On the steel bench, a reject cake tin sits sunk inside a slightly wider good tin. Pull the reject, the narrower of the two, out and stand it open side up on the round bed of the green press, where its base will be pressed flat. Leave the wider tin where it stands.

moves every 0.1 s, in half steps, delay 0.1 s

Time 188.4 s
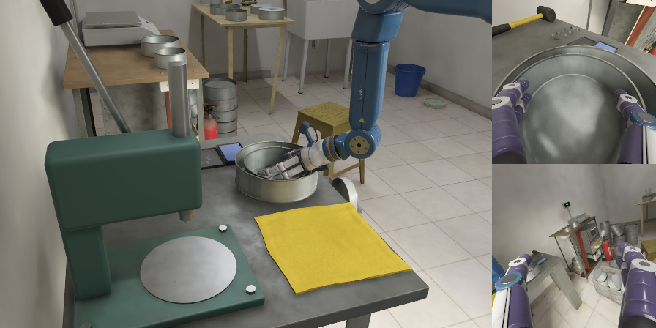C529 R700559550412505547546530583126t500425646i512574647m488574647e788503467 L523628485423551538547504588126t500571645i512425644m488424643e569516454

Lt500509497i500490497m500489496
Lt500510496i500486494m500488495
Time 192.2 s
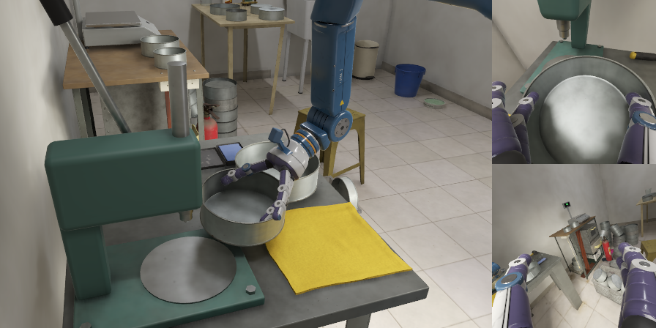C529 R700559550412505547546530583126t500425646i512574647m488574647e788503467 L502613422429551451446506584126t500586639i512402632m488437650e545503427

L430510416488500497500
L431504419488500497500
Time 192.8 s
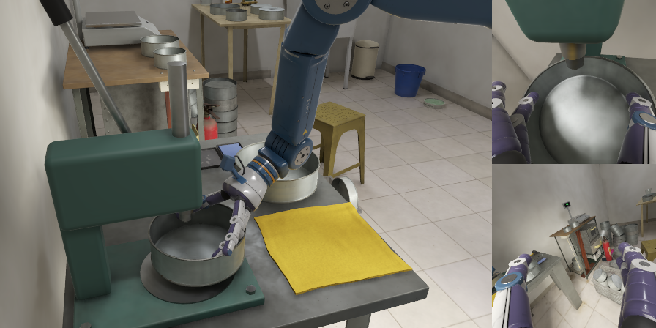C529 R700559550412505547546530583126t500425646i512574647m488574647e788503467 L482617400432549446446516583126t500586639i512402632m488437650e536511404

L485516479
L497514492
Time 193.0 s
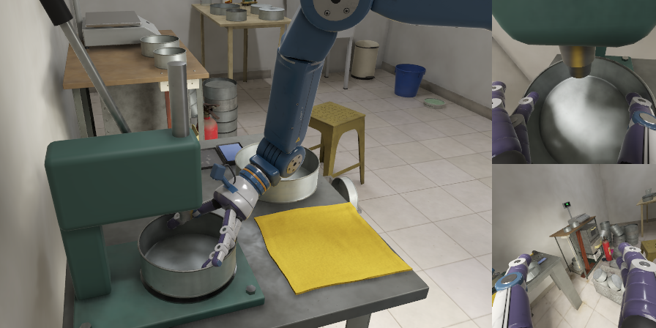C529 R700559549412505547546530583126t500425646i512574647m488574647e788503467 L479620397431549446447516583126t500586639i512402632m488437650e535513402

L502506494
hold
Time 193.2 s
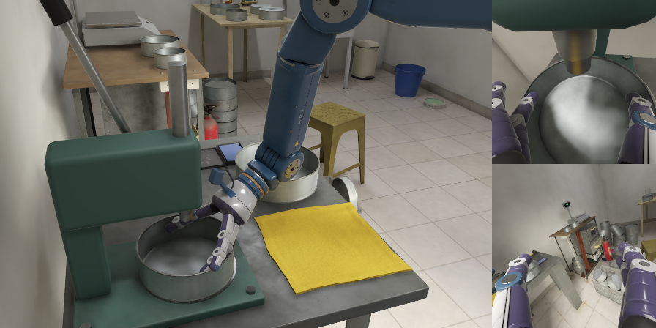C529 R700559550412505547546530583126t500425646i512574647m488574647e788503467 L478621397431549446447517583126t500586639i512402632m488436650e536515405

hold
R512490485
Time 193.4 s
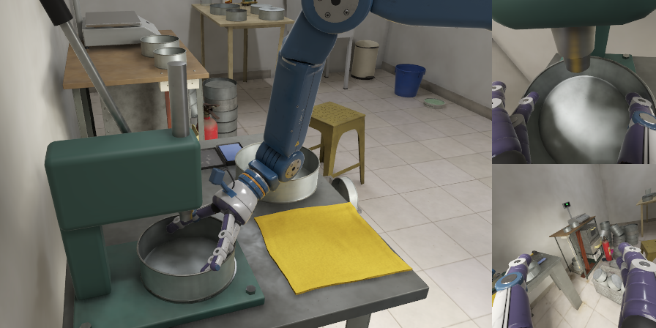C529 R701559550412505547546531583126t500425646i512574647m488574647e788503467 L479621397431549446447517583126t500586639i512402632m488437650e536515406

Lt500494503i500530514m500498497
L501498492t500476506i500536514m500504497
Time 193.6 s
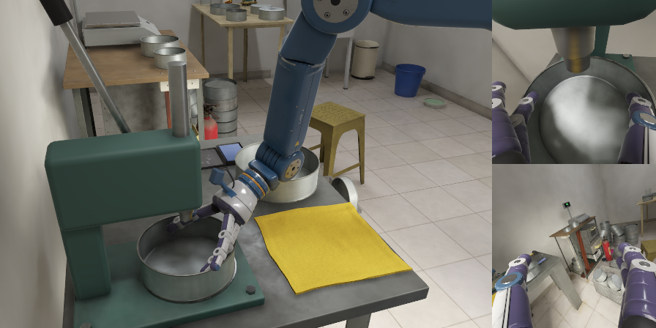C529 R700559549412505547546530583126t500425646i512574647m488574647e788503467 L479621397431549446447517583126t500586639i512403633m488436650e536515406

L501496492
Li500519503m500502499
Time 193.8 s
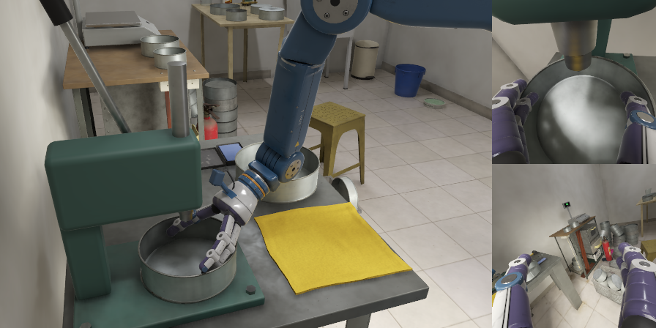C529 R700559550412505547546530583126t500425646i512574647m488574647e788503467 L479622397431549446447517583114t500568644i512433646m488440647e536515406

L501490492t500492501i500507501m500503500
L501488492i500506501m500503500
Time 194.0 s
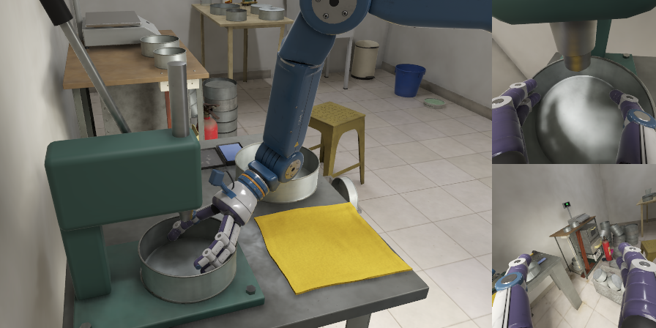C529 R700559550412505547546530583126t500425646i512574647m488574647e788503467 L479622397431549446447516583104t500562645i512440647m488440647e536515405

L501484492t500497500i500503500
L501470492t500498502i500505501m500504501
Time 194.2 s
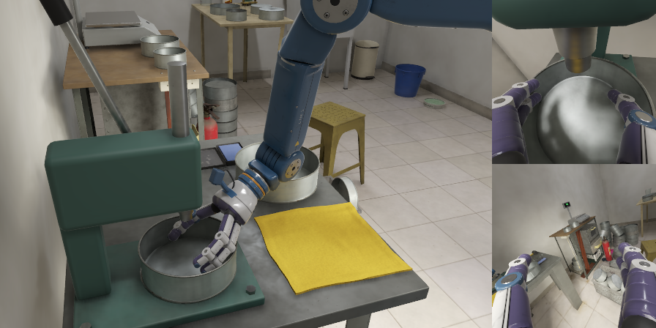C529 R700559550412505547546530583126t500425646i512574647m488574647e788503467 L479621397431549446447516583100t500560646i512442647m488442647e536515404

L505452493t500485503i500518501m500517501
L521434502t500499500i500502500m500501500
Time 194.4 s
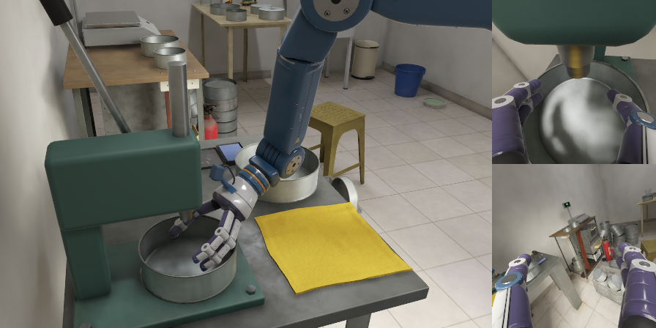C529 R700559550412505547546530583126t500425646i512574647m488574647e788503467 L479618397431549447447516583097t500559647i512444647m488444647e535514402

L539424511t500487499i500509500m500509500
L558432523t500506498i500491499m500491499
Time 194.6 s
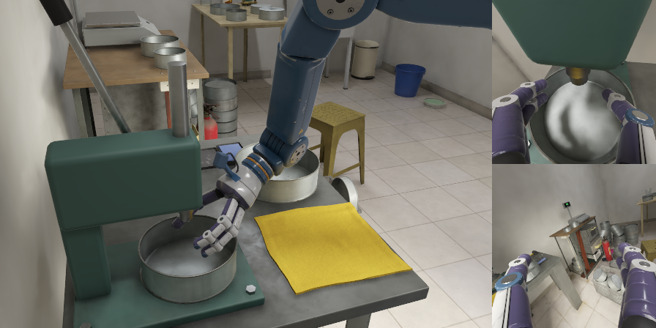C529 R700559549412505547546530583126t500425646i512574647m488574647e788503467 L483611400431550447447516583085t500553647i512451648m488450648e534510389

L569448532
L576460536t500508499
